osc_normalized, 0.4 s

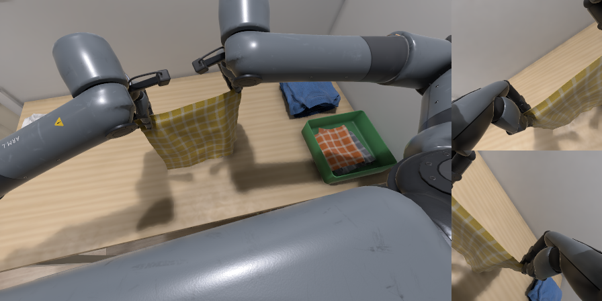R 468 -141 280, -18 -23 -96, 97 12 -21, 0, tips 15 45 123, 24 51 125, 6 51 126, -13 47 121. L 443 87 254, -22 -3 -98, -97 -8 22, 0, tips 14 -39 124, 24 -50 125, 6 -50 126, -13 -47 121. Base. Camera 111 -17 666, 44 -12 -89, -26 -96 0

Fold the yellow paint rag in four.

[0.216, 0.026, -0.049, 0.009, -0.012, -0.001, 1.00, 0.000, 0.000, 0.000, 0.000, 0.000, 0.000, 0.000, 0.000, 0.000, 0.000, 0.000, 0.000, 0.213, 0.029, -0.055, -0.005, -0.005, 0.005, 1.00, 0.000, 0.000, 0.000, 0.000, 0.000, 0.000, 0.000, 0.000, 0.000, 0.000, 0.000, 0.000, 0.000, 0.000, 0.000]
